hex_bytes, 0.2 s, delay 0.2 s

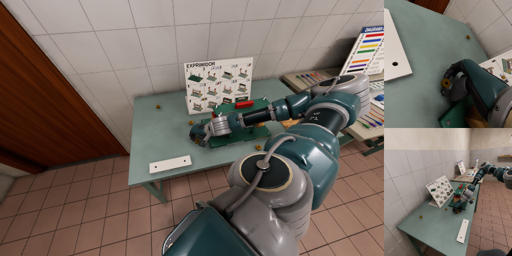R 28 590 378, 0 100 0, -77 0 64, 27, tips 15 25 125, 23 67 125, 6 67 125, -10 41 66, -21 39 60. Base. Head -43 52. Camera 607, 0 79 62, 100 0 0

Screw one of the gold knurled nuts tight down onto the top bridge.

800800800800800800EE38018107F780180880280080D7F7800800800800800800800800800800800
